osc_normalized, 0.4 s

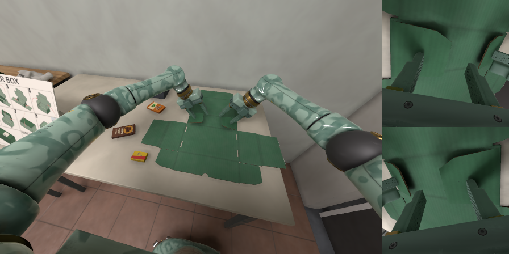R 665 -60 41, -1 54 -84, 1 -84 -54, 60. L 664 69 42, 0 -53 -85, 1 -85 53, 60. Base. Head 12 48. Camera 199 16 466, 65 14 -74, 21 -98 0

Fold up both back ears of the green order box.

[-0.014, -0.069, 0.102, -0.118, 0.001, -0.001, -0.45, -0.015, 0.071, 0.090, 0.118, -0.002, -0.002, -0.45, 0.000, 0.000, 0.000, 0.000, 0.000]
